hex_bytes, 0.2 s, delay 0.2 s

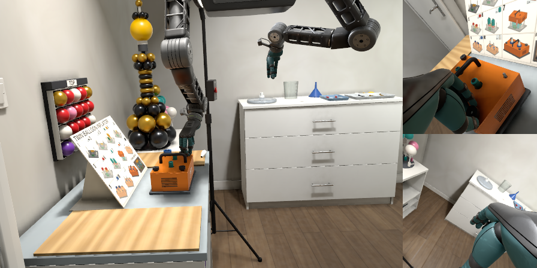R 341 82 1590, 0 100 0, 7 0 100, 96, tips 15 -12 123, 21 106 124, 4 106 125, -13 107 122. L -80 371 1313, 0 100 -1, 41 1 91, 16, tips 13 -28 125, 23 -60 126, 6 -59 126, -10 -41 58. Base. Camera 476, -1 22 98, 100 6 0

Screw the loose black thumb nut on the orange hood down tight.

80080080080080080000080080080080080080080080080080080080080680580080A802B61FFF8027CD7E67FE8197F57F481A7F3800800800800800800
